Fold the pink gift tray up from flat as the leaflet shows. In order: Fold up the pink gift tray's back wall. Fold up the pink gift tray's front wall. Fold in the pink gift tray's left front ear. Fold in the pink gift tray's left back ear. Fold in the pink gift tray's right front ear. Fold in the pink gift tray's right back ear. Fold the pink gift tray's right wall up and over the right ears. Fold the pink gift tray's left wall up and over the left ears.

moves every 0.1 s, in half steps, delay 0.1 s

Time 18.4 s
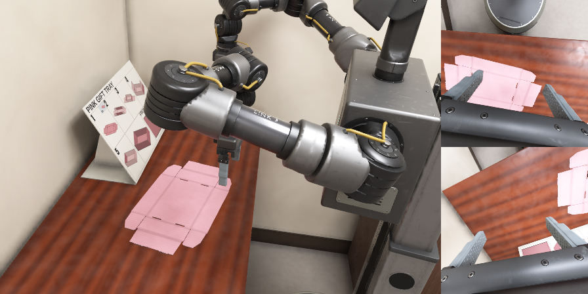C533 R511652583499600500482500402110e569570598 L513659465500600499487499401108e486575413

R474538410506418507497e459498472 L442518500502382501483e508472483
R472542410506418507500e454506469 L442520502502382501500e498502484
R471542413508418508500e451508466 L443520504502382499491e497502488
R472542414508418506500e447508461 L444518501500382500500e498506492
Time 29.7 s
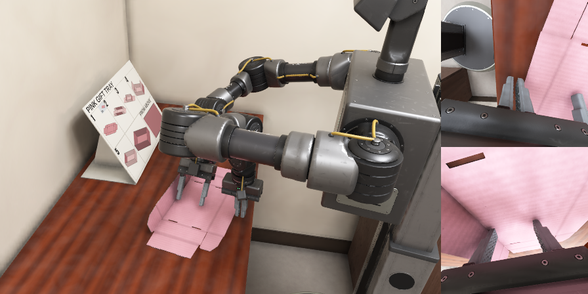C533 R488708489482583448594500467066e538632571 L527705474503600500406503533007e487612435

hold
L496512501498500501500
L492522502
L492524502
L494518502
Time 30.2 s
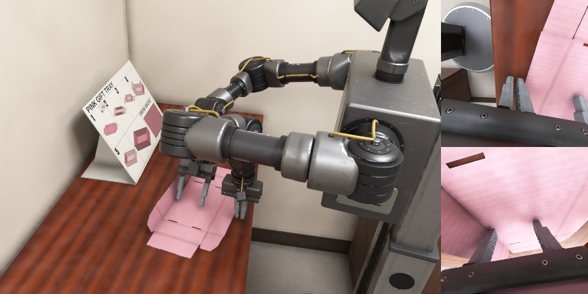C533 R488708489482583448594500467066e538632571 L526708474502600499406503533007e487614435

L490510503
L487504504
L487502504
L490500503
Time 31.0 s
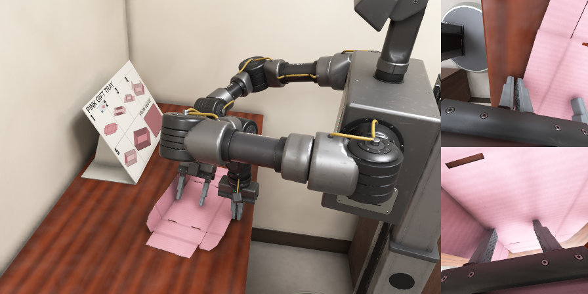C533 R488708489482583448594500467065e538632571 L524707474503600498406503533006e487612434

L502490499
L513508496
L513524496
L506528498
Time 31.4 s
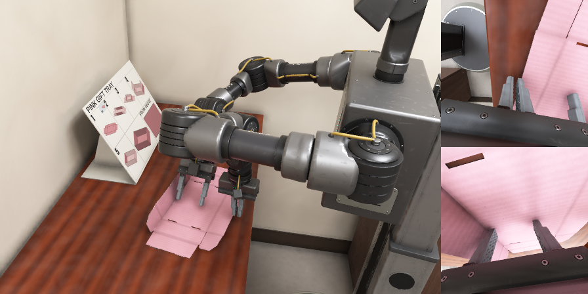C533 R488708489482583448594500467065e538632571 L526706474503600499406503533007e487613435

L492520502
L487506504
L485494504
L488486503
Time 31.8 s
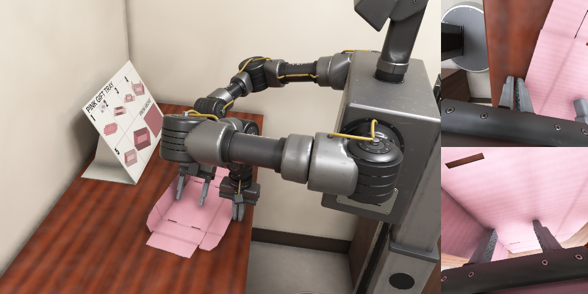C533 R488708489482583448594500467065e538632571 L525709474503600499406503533006e487615434

L491478505
R504510499502500499500 L489474505
L485472506504500501500e495472489
L479472508510500497500e487470470
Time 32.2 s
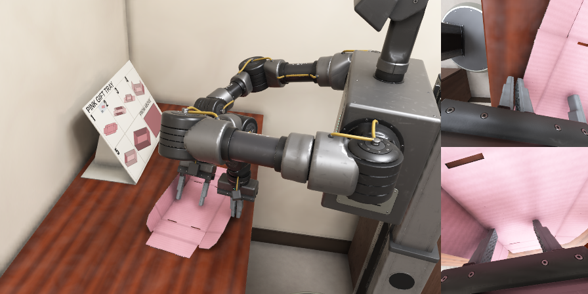C533 R488708489481583448594500467065e538632571 L524705475503600498406503533006e486611433

L472472510517500495500e480480445
L468476511525498493500
L451476516529498492500
L443484518529498492500
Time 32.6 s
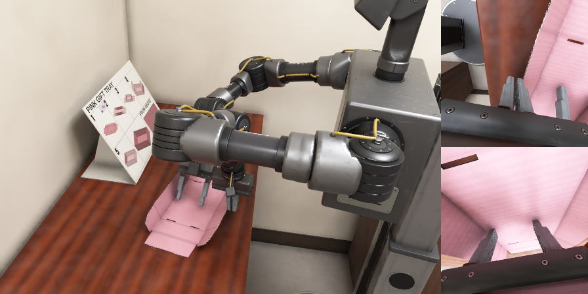C533 R488708489482583448594500467065e538632571 L519700477507599511406503533005e482609420

L438496522519498495500
L445512520
L457518516
L466520512
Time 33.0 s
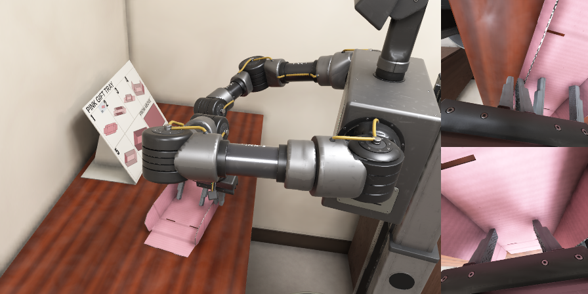C533 R488708489482583448594500467065e538632571 L509699480511597522406503533006e481611412

L479516506
L494506500499500502514
L513492482493500504500
L530482460485504506540
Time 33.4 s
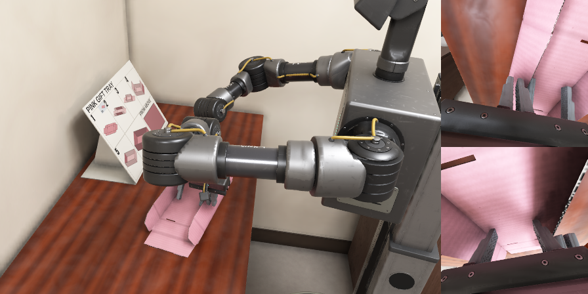C533 R488708489482583448594500467065e538632571 L506701481510597521406503533013e481612412

L537486427485522513529e499464504
L538498398485544519540
L530508377487564518528
L521508376485576515532
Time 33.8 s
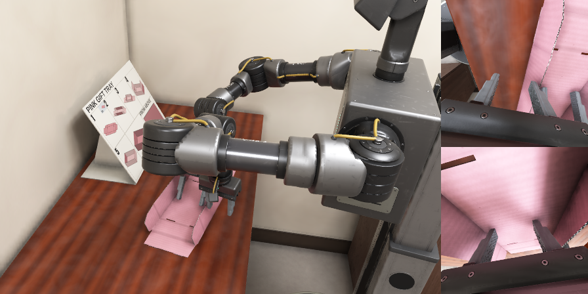C533 R488708489482583448594500467065e538632571 L513699466503599510414498551070e481606411

L498508382488588503500
L477506390490598494519
L465508398492604488500e502492396
L464512410495606489500e505492413
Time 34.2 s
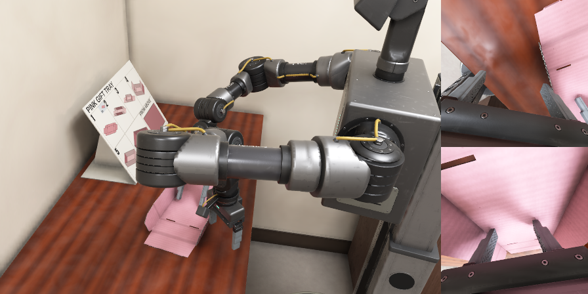C533 R488708489482583448594500467065e538632571 L512701443505600501460501592109e480605393

L464520438502606491500e507502436
L466524460504600493500e504510457
L476516482505566496500e502506479
L491508492502528499500
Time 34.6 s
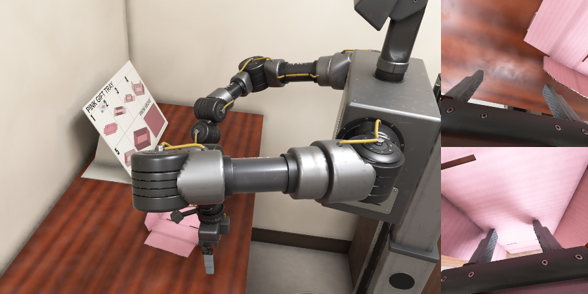C533 R488708489482583448594500467065e538632571 L506704431510599496528501596109e482606383

hold
hold
hold
L452496520
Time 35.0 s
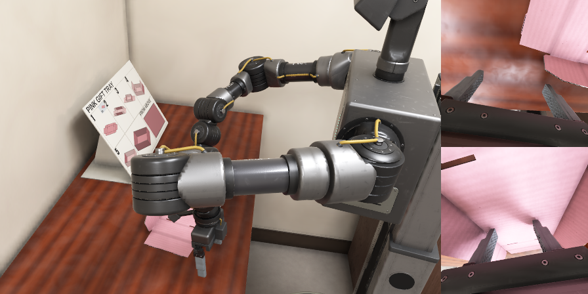C533 R488708489482583448594500467065e538632571 L506705431510599496533500594109e482606383

L409492538
L402492559
L430500568500500500500
L468506578
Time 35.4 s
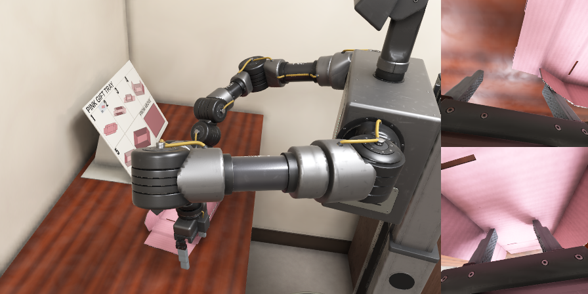C533 R488708489482584448594500467065e538632571 L491704438510599497533500594109e481604390

L497510578e495506578
L524510564
L536506548
L537506529
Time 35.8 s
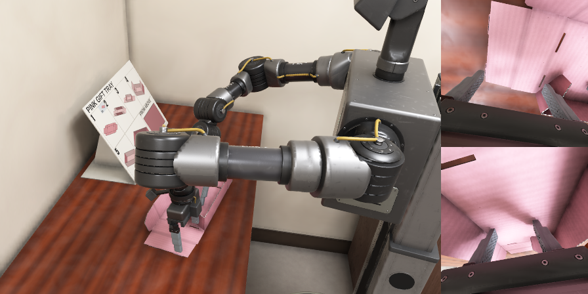C533 R488708489482583448594500467065e538632571 L491705452510599497533500594109e480606403

L527504515
L514504504
L504502499
L479492485
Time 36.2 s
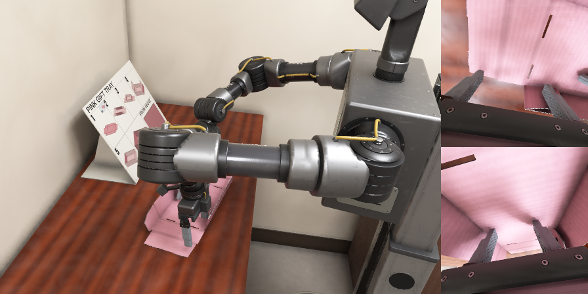C533 R488708489482583448594500467065e538632571 L496705455510599497533500594109e480607405

L457476479500498500500
L439450490499484504500
L437432512501470510500
L428440516502456514500
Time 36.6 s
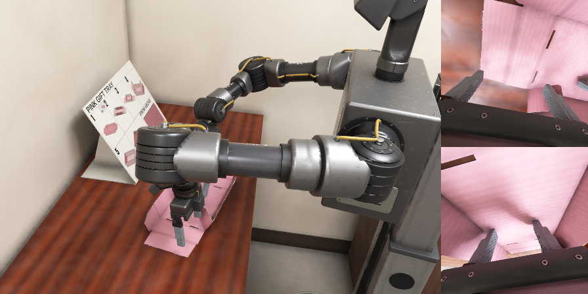C533 R488708489482584448594500467065e538632571 L487699453508600497527501596109e480600401

L419466506502450514500
L410490492504448513500
L409502488506446513500e501498487
L411508486506446513500e499504484
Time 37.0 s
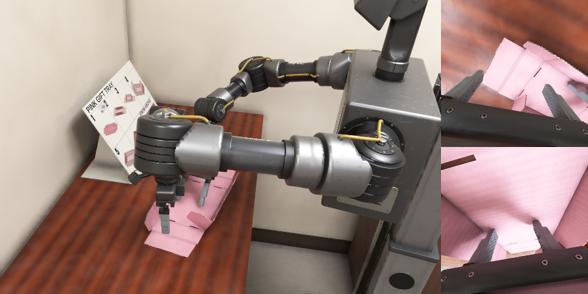C533 R488708489482583448594500467065e538632571 L471692454499600500493500600109e480598399

L416506489506450513500
L443504491505468509500
hold
L496502499
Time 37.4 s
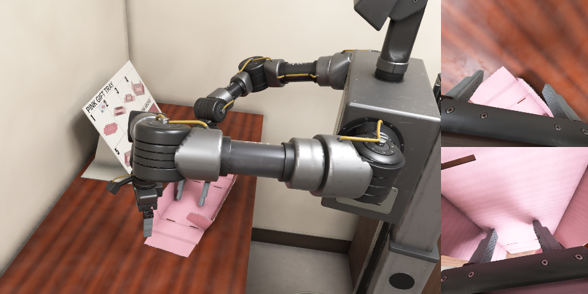C533 R488708489482583448594500467065e538632571 L458693451492600503465495594109e480599397

L500502500500500500500
hold
L500526500
L500572500
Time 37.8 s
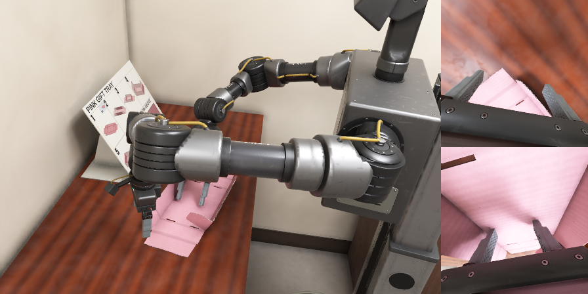C533 R488708489482583448594500467065e538632571 L457694452492600503465495594109e480600397

L523584493
L561548481
L588506479
L593496490
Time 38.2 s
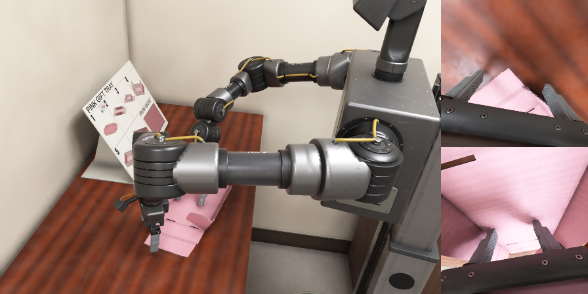C533 R488708489482583448594500467065e538632571 L468705449492600503465495594109e480608394

L579502521e499502519
L561508555e499504561
L537510573
L511508570
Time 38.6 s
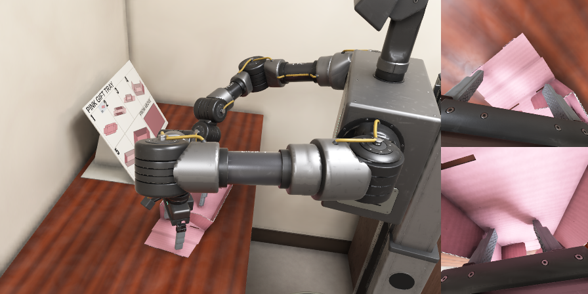C533 R488708488482583448594500467065e538632571 L480705457491600503465494594109e480608402

L494506554
L487506535
L489504520
L493504510
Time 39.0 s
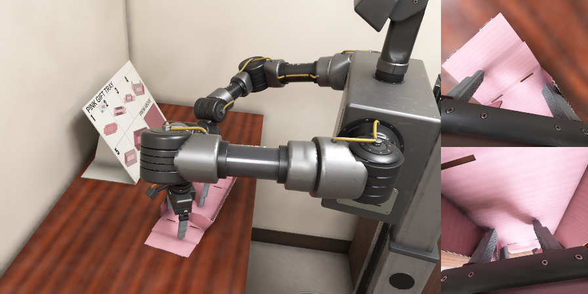C533 R488708488482584448594500467065e538632571 L479705464491600503465494593108e481609409

R500510500 L499500496499500498503
L509490474
L512460463
L507420475
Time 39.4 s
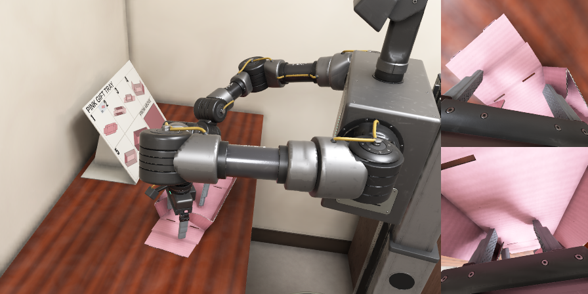C533 R488708489482583448594500467065e538632571 L481703461492600503465495593110e480607405

R509490516506498500507 L504408499499490496500e503428495
R522454542513492502500 L505430519496468487500e505434524
R539426564522480504514 L514466535495450483493e506460544
R558420573527466509500 L522486550497442488500e509476560
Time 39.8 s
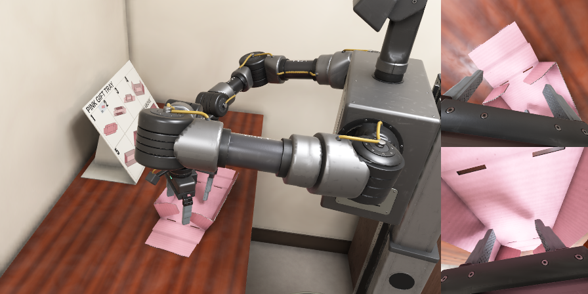C533 R492700495483587453596504473080e539623576 L482689463498600501448499585110e481595408

R577442572534448511509 L529500558499438496488e510490566
R588462569537432514500 L528500561500438500500e512496565
R598482566539420512508 L526520555500440500500
R600490565538414508500 L518550543500446500500
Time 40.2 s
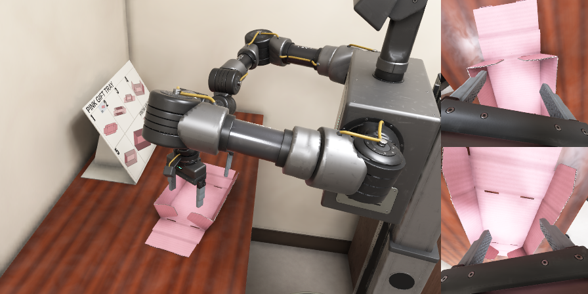C533 R508692509491595470597515517097e541609582 L487690475500600500417500556098e483595420

R600494565535412505507 L513578530500456500500
R605500562531410500500 L507598517502466499500
R608508559525410493506e505474505 L504586507502480499503
R613512560520408488500e508482506 L503562503
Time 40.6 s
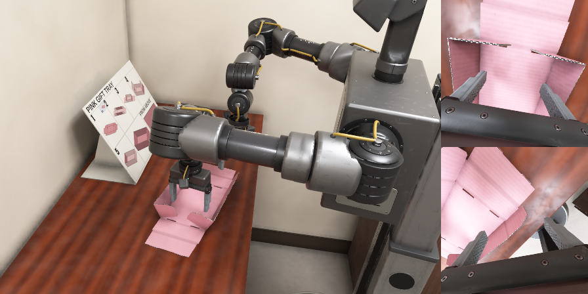C533 R528691522502599488569507572110e543602584 L489707479501600500406501534098e484610426

R586536548514422490500 L501530502501498502500
R544578529507444494500
R507586510501468498500 L499514498499500498496
R495556504499486498500
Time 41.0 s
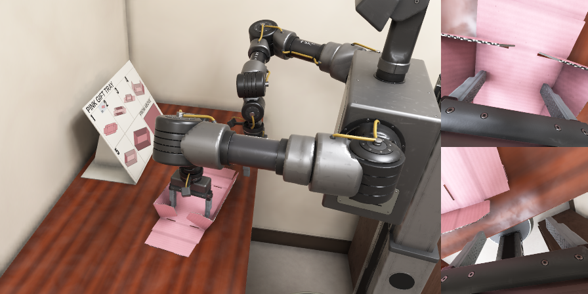C533 R539703528509599496535500594110e543609584 L489709479500600500406500533101e484611426

hold
hold
hold
hold
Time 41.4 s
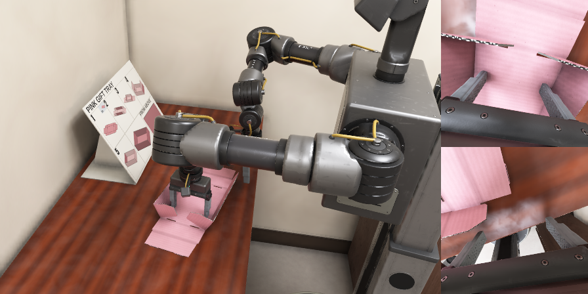C533 R539705528509599496533500594110e543611584 L489709480500600500406500533097e484612426

hold
hold
hold
R498500499
R496500499
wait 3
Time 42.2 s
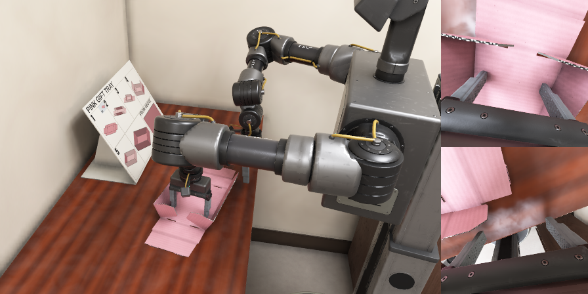C533 R539705528509599496533500594110e543611584 L489709480500600500406500533097e484612426

R457494518
R415490530
R395490519e482474480
R405498494e466486460
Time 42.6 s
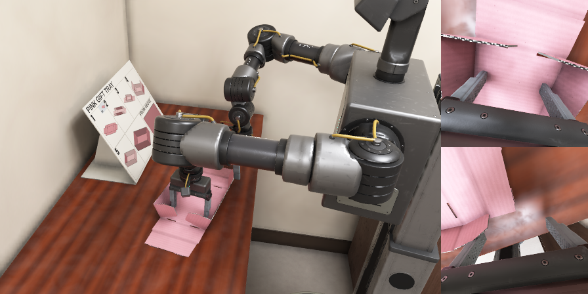C533 R526704532510599496533501594110e542608583 L489709480500600500406500533097e484611426

R425506463
R448510442
R475510434
R495506439
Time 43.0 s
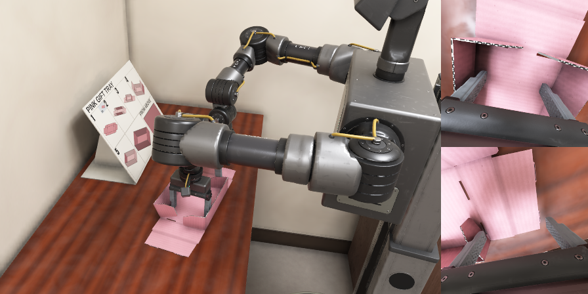C533 R515705522510599496533500594109e534609572 L489709480500600500406500533097e484611426

R508504456
R511504472
R507504488
R502500499
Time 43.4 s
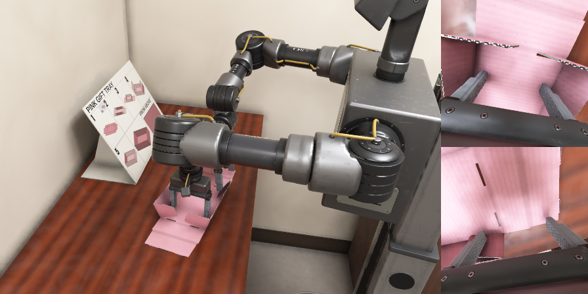C533 R517705516509599496533500594110e532610568 L489709480500600500406500533097e484611426

R490490524
R479478543502502499500
R459452545503516503500e512452520
R445432532506530507500e503426503
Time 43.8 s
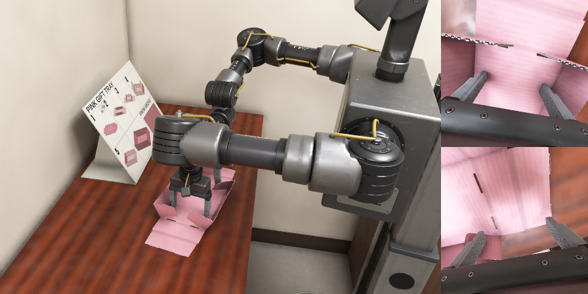C533 R513701522509600497537500593110e534606572 L489709480500600500406500533097e484611426

R435438533507544510500e504432501
R434464546507550510500
R434492562506554513500
R436502568504554513500
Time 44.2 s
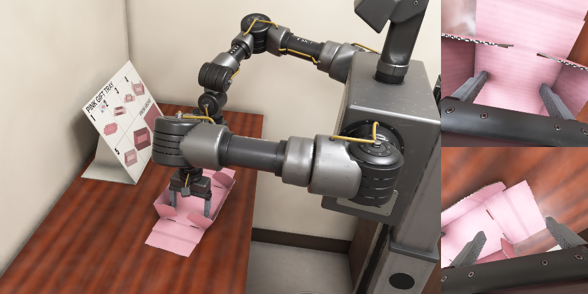C533 R501692530500600500565500576110e535597573 L489709480500600500406500533097e484612426

R439508569504554513500
R443508562502550514500
R462506542503532510500
hold
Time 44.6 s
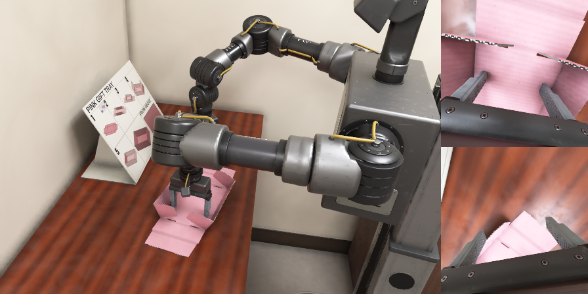C533 R490693542492600503586505551110e537600577 L489709480500600500406500533097e484612426

hold
hold
hold
R498550499
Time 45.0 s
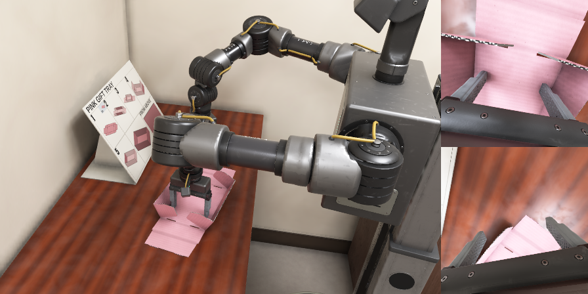C533 R490693542492600503586505551110e537600576 L489709480500600500406500533097e484612426

R503590495498500501500
R539578485
R570526470
R582498452
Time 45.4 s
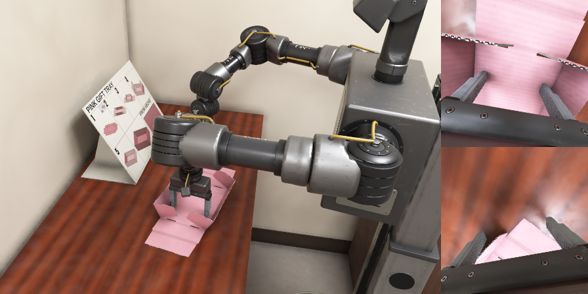C533 R496705539491600502586506551110e538608578 L489709480500600500406500533097e484612426

R564500440e490500488
R528506423
R497512416
R472510429
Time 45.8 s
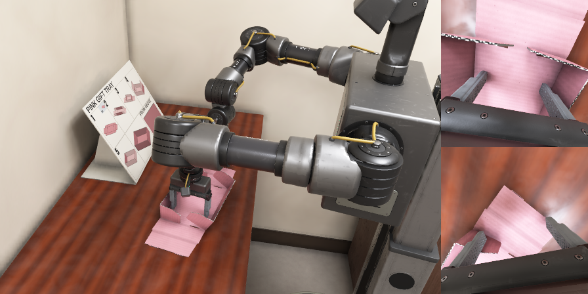C533 R504705525491600503586506551110e534609572 L489709480500600500406500533097e484612426

R459506451
R462506475
R471504487
R484504494
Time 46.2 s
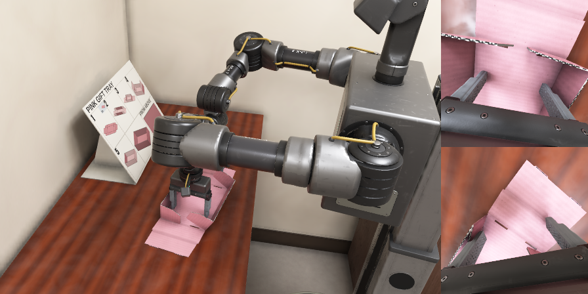C533 R498706519491600503586506551109e530610564 L489709480500600500406500533097e484612426

R493502498
R515494510
R535476521
R530440518
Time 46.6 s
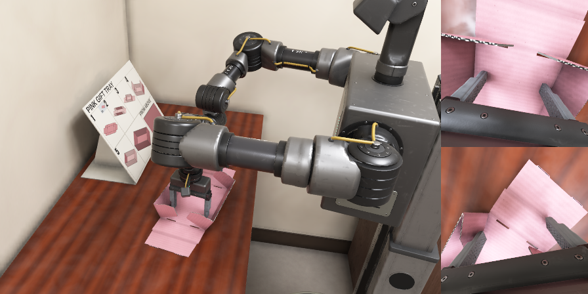C533 R501704520492600503586506551110e531609567 L489709480500600500406500533097e484612426

R514410513500498500495e513418517
R507422523501486496500e516420520
R511458540500472492474 L501512498
R513492552499464490500
